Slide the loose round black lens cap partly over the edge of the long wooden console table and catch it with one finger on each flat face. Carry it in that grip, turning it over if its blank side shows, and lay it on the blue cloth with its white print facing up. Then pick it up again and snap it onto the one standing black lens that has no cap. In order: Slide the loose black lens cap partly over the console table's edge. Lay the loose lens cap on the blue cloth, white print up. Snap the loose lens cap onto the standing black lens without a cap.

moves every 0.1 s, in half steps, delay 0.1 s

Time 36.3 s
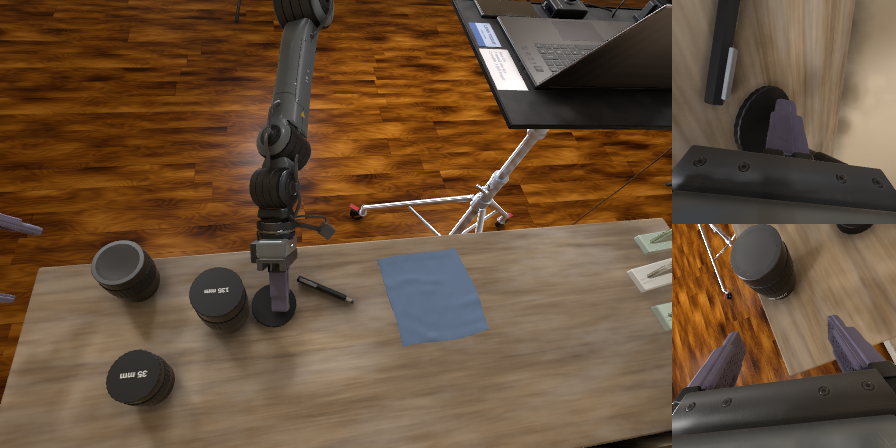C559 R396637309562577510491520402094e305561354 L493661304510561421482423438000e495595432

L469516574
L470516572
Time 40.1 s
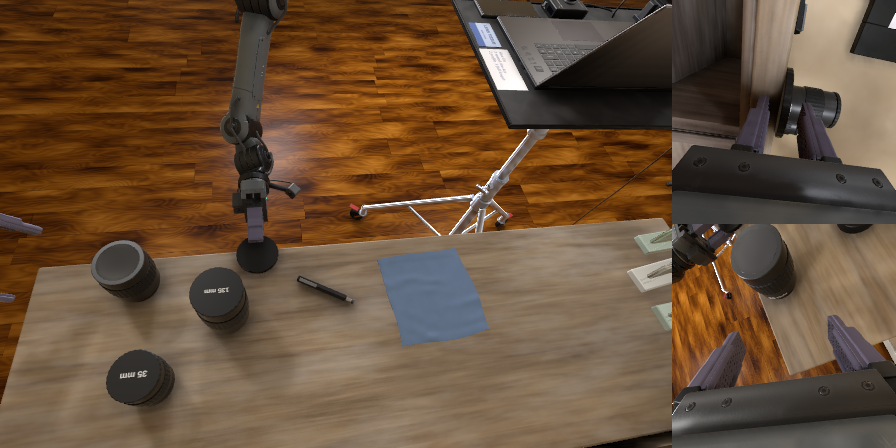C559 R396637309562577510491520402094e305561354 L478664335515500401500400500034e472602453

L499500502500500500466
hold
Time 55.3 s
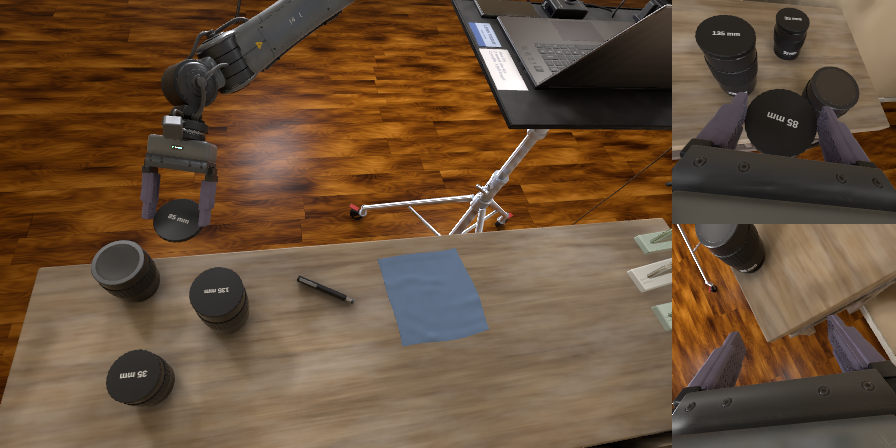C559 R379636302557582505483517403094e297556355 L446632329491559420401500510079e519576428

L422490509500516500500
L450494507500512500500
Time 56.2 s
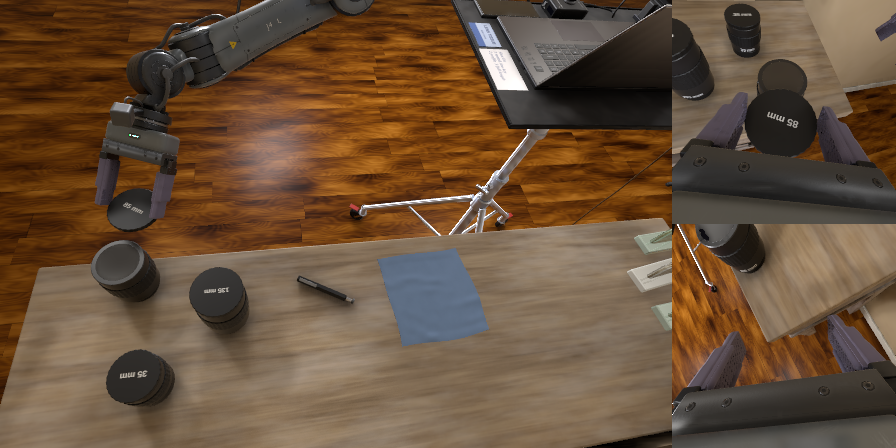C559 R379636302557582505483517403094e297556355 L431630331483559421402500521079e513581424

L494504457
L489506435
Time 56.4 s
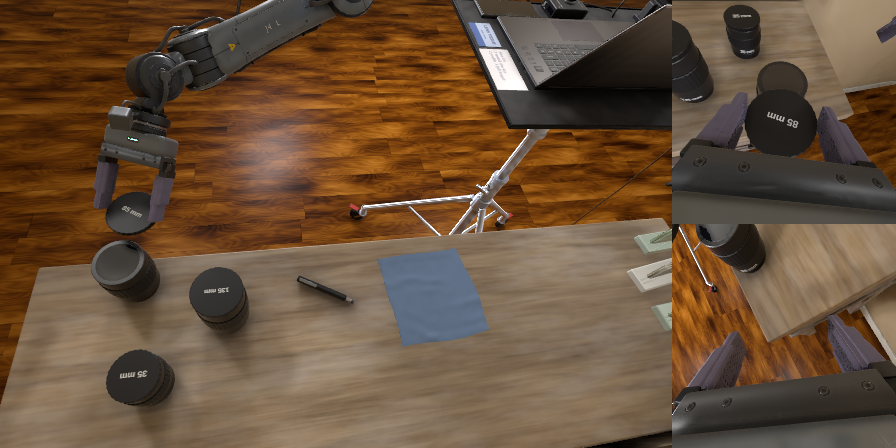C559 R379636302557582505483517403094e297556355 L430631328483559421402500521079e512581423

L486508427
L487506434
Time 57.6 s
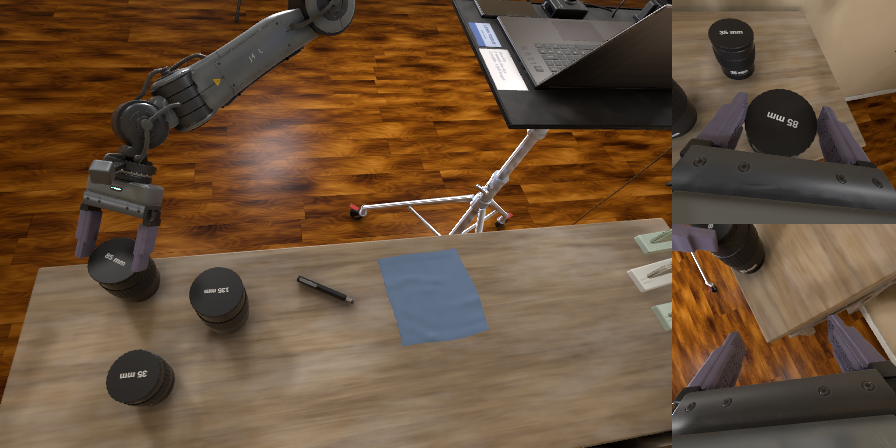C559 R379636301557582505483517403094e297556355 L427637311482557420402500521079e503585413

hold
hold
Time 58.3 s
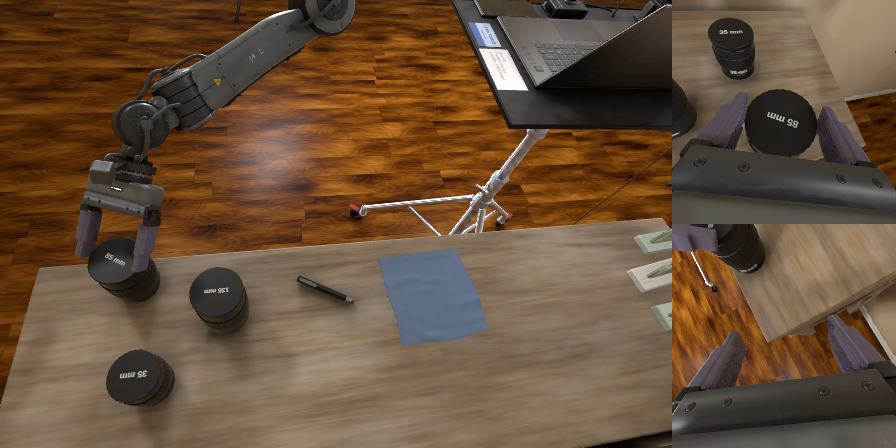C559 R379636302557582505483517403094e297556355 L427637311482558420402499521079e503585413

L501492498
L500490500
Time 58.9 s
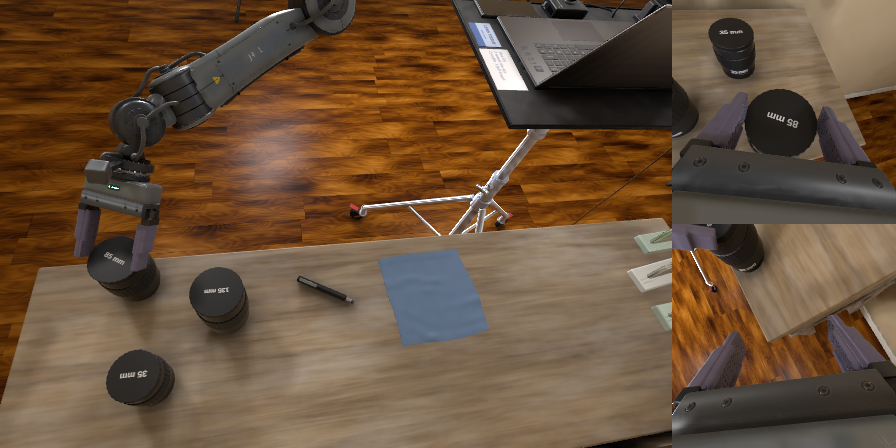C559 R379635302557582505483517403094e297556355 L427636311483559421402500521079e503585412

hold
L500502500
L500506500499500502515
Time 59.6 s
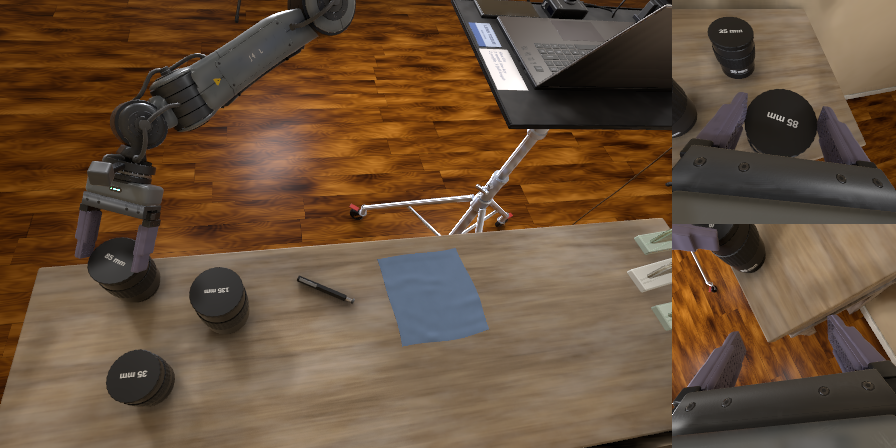C559 R379636302557582505483517403094e297556355 L427637311483558421402500521080e503585413

hold
L501500503
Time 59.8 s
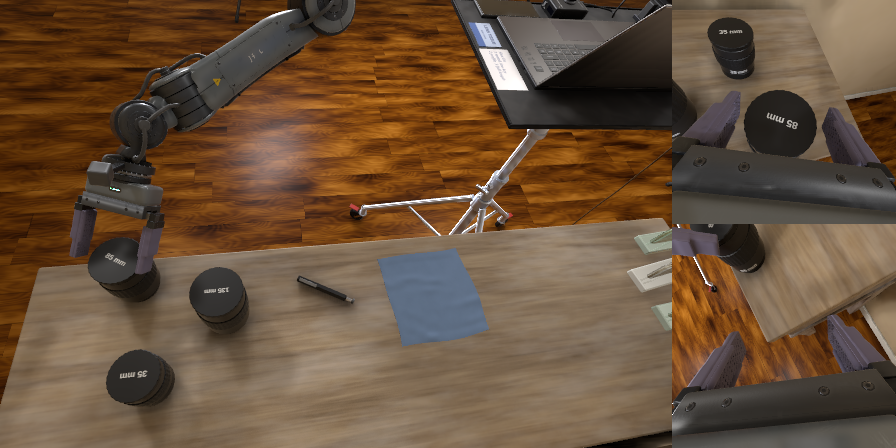C559 R379636302557582505483517403094e297556355 L427637311483558421402500521094e503585413

L500482504
L502464510
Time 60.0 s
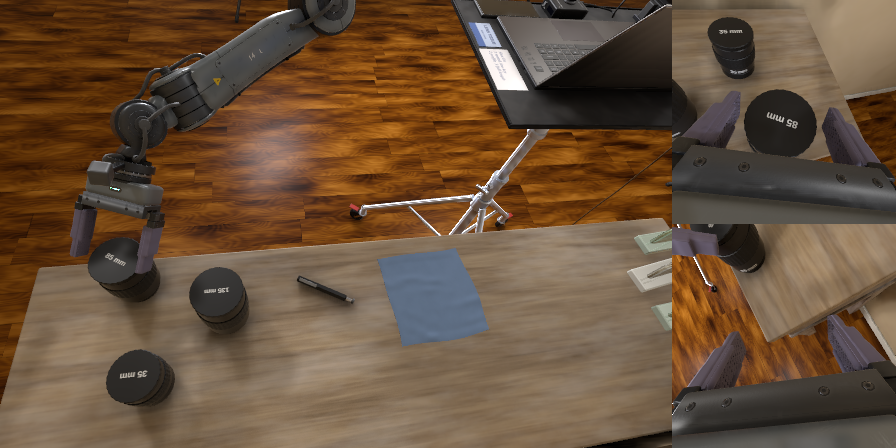C559 R379636302557582505483517403094e297556355 L427636311483558421402500521094e503585413

L509456531
L514454558
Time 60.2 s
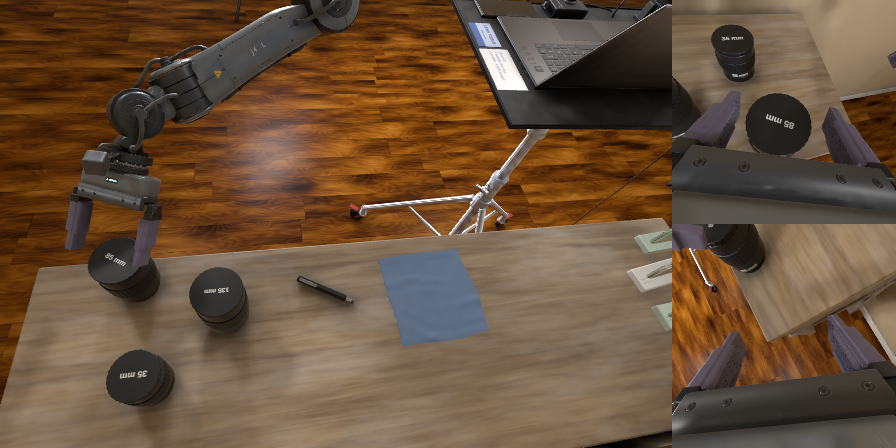C559 R379635301557582505483517403094e297556355 L428630314483558421402500521094e506583414

L517454575
L516458578
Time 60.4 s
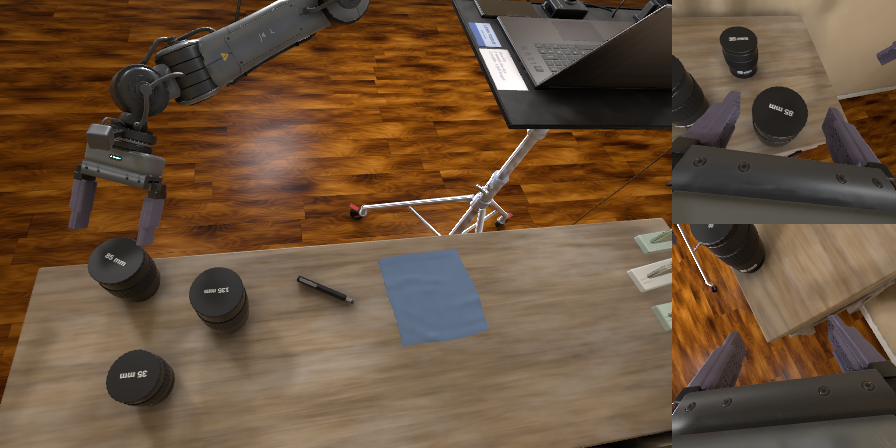C559 R379636302557582505483517403094e297556355 L429626320483558421402500521094e509582416

L514468564
L510478545
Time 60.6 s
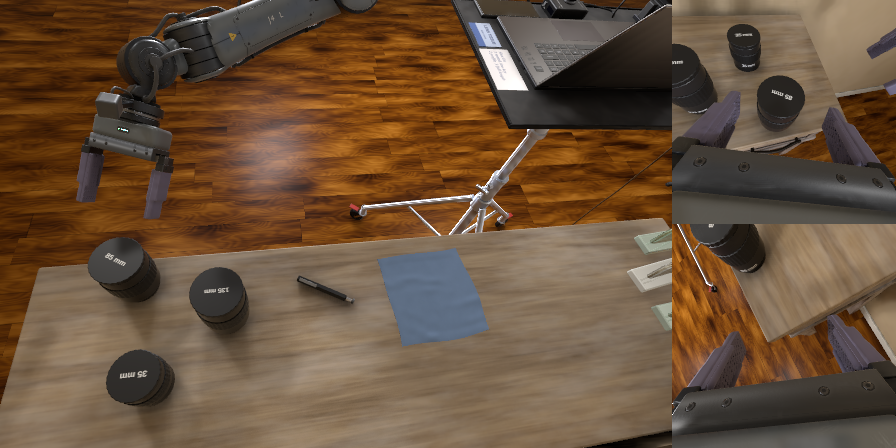C559 R379636302557582505483517403094e297556355 L431622329482559421402500521094e514579421

L504488520
hold
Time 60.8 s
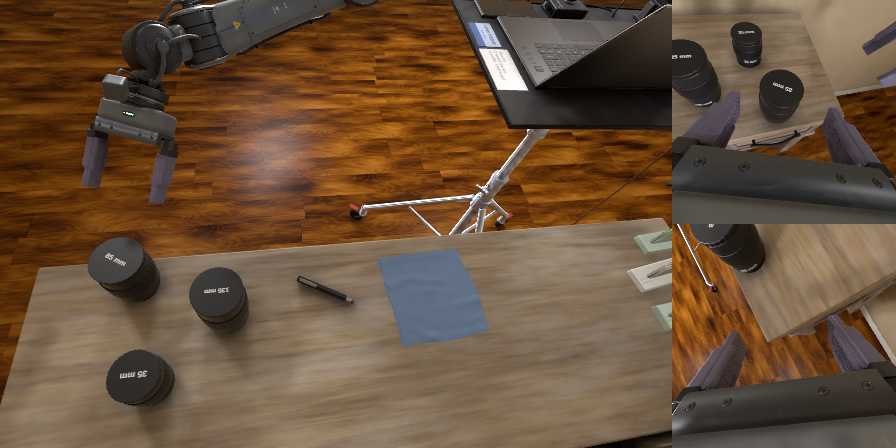C559 R379636302557582505483517403094e297556355 L432620333482559421402500521094e516577424

hold
hold
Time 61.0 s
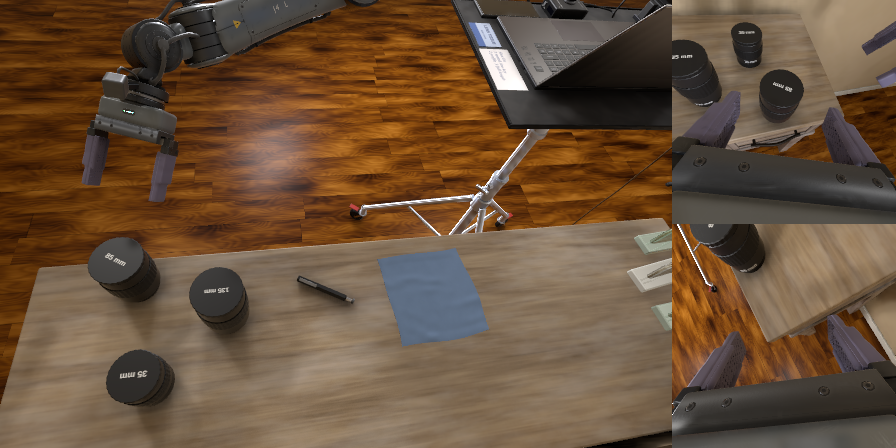C559 R379636302557582505483517403094e297556355 L432619333483558421402500521094e516577424

hold
L500500500
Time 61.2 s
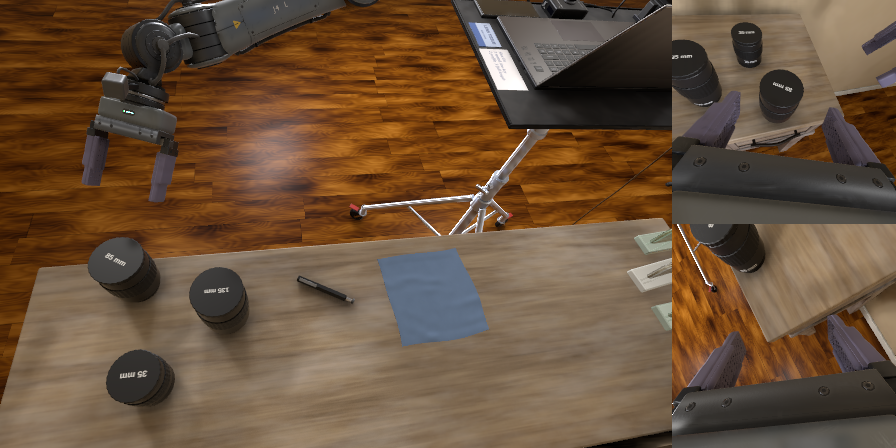C559 R379636302557582505483517403094e297556355 L432620333483558421402500521094e516577424

hold
hold
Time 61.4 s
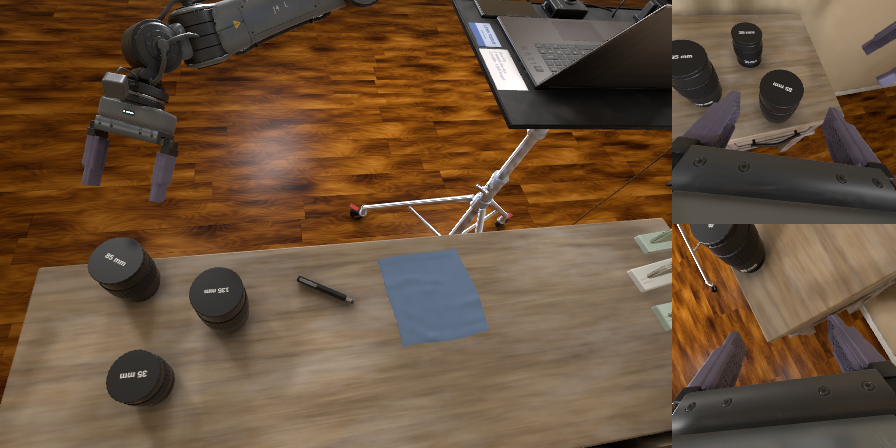C559 R379636302557582505483517403094e297556355 L432620333483558421402500521094e516577424

hold
hold
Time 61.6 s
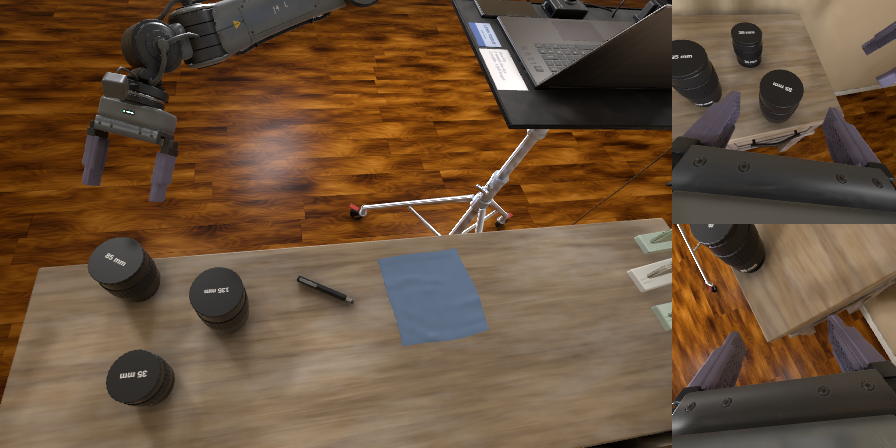C559 R379636302557582505483517403094e297556355 L432620333483558421402500521094e516577424

done
